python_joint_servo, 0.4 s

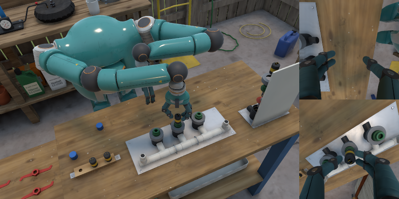R joints 122 2 -70 45 93 -95 6, 482 190 979, 1 0 -100, 46 89 0, 31, tips 0 -25 145, 12 23 146, -12 23 147. L joints 101 63 -60 139 -77 93 -82, 307 122 969, -1 -1 -100, -100 3 1, 67, tips 0 43 145, 12 -42 147, -12 -42 147. Torso joints 433. Base. Camera 1011 -71 1725, -65 19 -73, 37 93 -9
right.servo_j([2.126, 0.030, -1.217, 0.782, 1.624, -1.663, 0.110])
right.gripper.move(0.031)
right.move_thumb(0.000, -0.025, 0.145)
right.move_index(0.012, 0.023, 0.146)
right.move_middle(-0.012, 0.023, 0.147)
left.servo_j([1.767, 1.099, -1.044, 2.428, -1.341, 1.631, -1.432])
left.gripper.move(0.067)
left.move_thumb(0.000, 0.043, 0.145)
left.move_index(0.012, -0.042, 0.147)
left.move_middle(-0.012, -0.042, 0.147)
torso.move(0.433)
base.move(0.000, 0.000, 0.000)

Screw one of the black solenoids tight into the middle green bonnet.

right.servo_j([2.112, 0.016, -1.174, 0.762, 1.575, -1.684, -0.852])
right.move_thumb(0.000, -0.024, 0.145)
right.move_middle(-0.012, 0.024, 0.147)
